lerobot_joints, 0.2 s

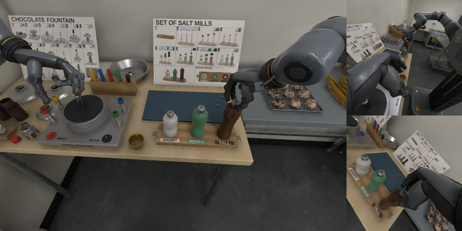R joints 115 98 -112 123 -90 46 -149, 487 -188 1052, 1 0 -100, 95 32 1, 31, tips 17 23 124, 26 71 125, 6 70 125, -13 41 66. L joints 41 77 -33 75 -41 103 145, 455 293 1112, -64 -32 -70, -44 90 0, 56, tips 16 -10 124, 27 -83 125, 6 -83 124, -13 -40 67. Torso joints 645. Base. Head 0 49. Camera 128 0 1397, 66 0 -75, 0 -100 0
{"right_j1.pos": 115.3, "right_j2.pos": 98.4, "right_j3.pos": -111.7, "right_j4.pos": 123.5, "right_j5.pos": -90.4, "right_j6.pos": 45.5, "right_j7.pos": -149.4, "right_grip.pos": 32, "right_thumb_x.pos": 17.0, "right_thumb_y.pos": 23.2, "right_thumb_z.pos": 123.6, "right_index_x.pos": 25.7, "right_index_y.pos": 71.0, "right_index_z.pos": 125.0, "right_middle_x.pos": 5.6, "right_middle_y.pos": 70.4, "right_middle_z.pos": 124.7, "right_ring_x.pos": -13.1, "right_ring_y.pos": 40.6, "right_ring_z.pos": 66.4, "left_j1.pos": 41.3, "left_j2.pos": 76.6, "left_j3.pos": -33.5, "left_j4.pos": 75.2, "left_j5.pos": -41.3, "left_j6.pos": 103.4, "left_j7.pos": 145.5, "left_grip.pos": 58, "left_thumb_x.pos": 16.5, "left_thumb_y.pos": -10.2, "left_thumb_z.pos": 123.8, "left_index_x.pos": 26.8, "left_index_y.pos": -83.0, "left_index_z.pos": 124.8, "left_middle_x.pos": 5.6, "left_middle_y.pos": -82.8, "left_middle_z.pos": 124.4, "left_ring_x.pos": -13.1, "left_ring_y.pos": -40.2, "left_ring_z.pos": 66.5, "t1.pos": 644.8, "forward.pos": 0.0, "left.pos": 0.0, "turn_left.pos": 0.0, "pan.pos": -0.1, "tilt.pos": 48.7}

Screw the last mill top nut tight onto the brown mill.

{"right_j1.pos": 115.2, "right_j2.pos": 98.4, "right_j3.pos": -111.7, "right_j4.pos": 123.5, "right_j5.pos": -90.5, "right_j6.pos": 45.4, "right_j7.pos": -148.7, "right_grip.pos": 22, "right_thumb_x.pos": 17.0, "right_thumb_y.pos": 28.2, "right_thumb_z.pos": 123.6, "right_index_x.pos": 24.7, "right_index_y.pos": 65.0, "right_index_z.pos": 125.0, "right_middle_x.pos": 5.6, "right_middle_y.pos": 65.4, "right_middle_z.pos": 124.7, "right_ring_x.pos": -13.3, "right_ring_y.pos": 40.6, "right_ring_z.pos": 65.7, "left_j1.pos": 41.4, "left_j2.pos": 76.6, "left_j3.pos": -33.5, "left_j4.pos": 75.1, "left_j5.pos": -41.3, "left_j6.pos": 103.4, "left_j7.pos": 145.4, "left_grip.pos": 58, "left_thumb_x.pos": 16.6, "left_thumb_y.pos": -9.5, "left_thumb_z.pos": 123.9, "left_index_x.pos": 27.3, "left_index_y.pos": -83.1, "left_index_z.pos": 124.8, "left_middle_x.pos": 5.6, "left_middle_y.pos": -82.9, "left_middle_z.pos": 124.5, "left_ring_x.pos": -13.3, "left_ring_y.pos": -40.1, "left_ring_z.pos": 66.6, "t1.pos": 644.8, "forward.pos": 0.0, "left.pos": 0.0, "turn_left.pos": 0.0, "pan.pos": -0.1, "tilt.pos": 48.7}
